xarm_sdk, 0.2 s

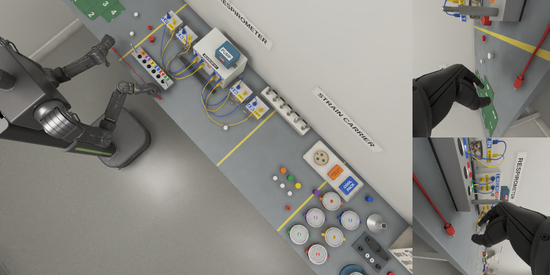R 461 -215 73, 15 -71 -69, 97 -2 22, 11, tips 13 22 105, 13 57 105, 6 36 62, -9 34 55, -18 32 50. L 463 232 92, 7 74 -67, -100 5 -5, 12, tips 12 -22 104, 13 -57 105, 5 -36 62, -8 -34 55, -18 -33 49. Base. Camera 363 -739 1428, 9 10 -99, 73 -69 0
right.set_servo_cartesian([461.0, -215.5, 72.8, 162.0, 43.7, 76.4])
right.set_gripper_position(121)
right.move_thumb(12.9, 22.2, 104.6)
right.move_index(12.9, 56.7, 105.3)
right.move_middle(5.7, 35.9, 62.4)
right.move_ring(-8.7, 34.2, 55.1)
right.move_little(-18.3, 32.5, 49.6)
left.set_servo_cartesian([463.4, 232.0, 91.9, -175.7, 47.7, -89.5])
left.set_gripper_position(126)
left.move_thumb(12.4, -22.2, 104.4)
left.move_index(12.7, -57.0, 105.3)
left.move_middle(5.2, -36.5, 62.0)
left.move_ring(-8.2, -33.8, 55.3)
left.move_little(-18.2, -33.4, 49.5)
base.move(0.0, 0.0, 0.0)

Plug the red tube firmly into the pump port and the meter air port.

right.set_servo_cartesian([459.2, -208.1, 52.4, 177.5, 47.6, 88.1])
right.set_gripper_position(122)
right.move_thumb(12.8, 22.3, 104.6)
right.move_index(13.1, 57.0, 105.3)
right.move_middle(5.6, 36.0, 62.5)
right.move_ring(-8.8, 34.3, 55.3)
right.move_little(-17.7, 32.7, 49.0)
left.set_servo_cartesian([461.9, 215.7, 55.3, -179.5, 48.0, -90.4])
left.set_gripper_position(130)
left.move_thumb(12.5, -21.9, 104.3)
left.move_index(12.7, -56.7, 105.1)
left.move_middle(5.2, -36.5, 62.1)
left.move_little(-18.0, -33.3, 49.4)
